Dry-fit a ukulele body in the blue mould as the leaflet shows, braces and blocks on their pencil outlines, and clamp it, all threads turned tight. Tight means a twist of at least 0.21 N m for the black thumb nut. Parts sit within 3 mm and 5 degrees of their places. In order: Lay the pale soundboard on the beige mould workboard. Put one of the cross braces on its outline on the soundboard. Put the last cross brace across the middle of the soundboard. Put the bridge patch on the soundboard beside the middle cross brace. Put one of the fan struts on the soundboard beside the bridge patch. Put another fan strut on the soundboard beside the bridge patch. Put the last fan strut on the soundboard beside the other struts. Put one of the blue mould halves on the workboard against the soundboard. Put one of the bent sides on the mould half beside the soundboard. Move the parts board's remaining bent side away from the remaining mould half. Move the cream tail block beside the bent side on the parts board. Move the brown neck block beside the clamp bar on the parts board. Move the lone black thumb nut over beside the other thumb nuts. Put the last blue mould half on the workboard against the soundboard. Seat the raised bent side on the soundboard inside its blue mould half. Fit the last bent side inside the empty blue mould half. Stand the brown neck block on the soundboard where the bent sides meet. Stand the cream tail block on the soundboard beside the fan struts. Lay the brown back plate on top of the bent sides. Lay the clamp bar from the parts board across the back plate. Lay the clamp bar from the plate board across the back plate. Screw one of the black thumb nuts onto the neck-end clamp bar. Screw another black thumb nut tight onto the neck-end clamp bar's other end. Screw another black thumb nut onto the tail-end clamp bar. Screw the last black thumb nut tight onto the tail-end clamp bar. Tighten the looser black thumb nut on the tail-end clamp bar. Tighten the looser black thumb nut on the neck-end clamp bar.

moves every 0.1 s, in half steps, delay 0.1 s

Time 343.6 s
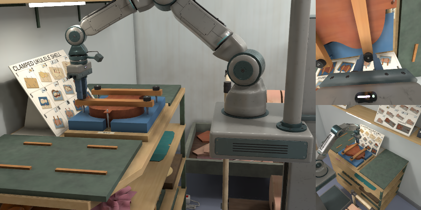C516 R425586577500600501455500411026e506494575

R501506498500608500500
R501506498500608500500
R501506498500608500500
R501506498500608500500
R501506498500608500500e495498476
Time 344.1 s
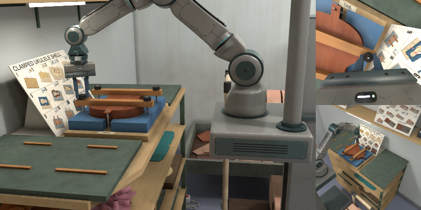C516 R425586577500600501400500491026e505493567

R501506498500608500500
R501506498500608500500
R499506497500608500500
R499506497500608500500
R499506497502608501500
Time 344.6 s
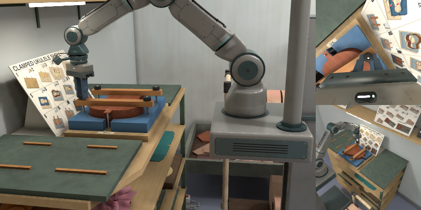C516 R425586577500600500439500579026e504493560

R499506497502600501511
R501506498500562500500
R500504500500522500500
hold
hold
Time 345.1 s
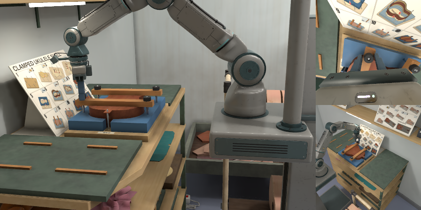C516 R425586577500600500483500599037e503493556

hold
hold
R500500500500456500500
R500500500500412500500e506496529
R500500500500398500500
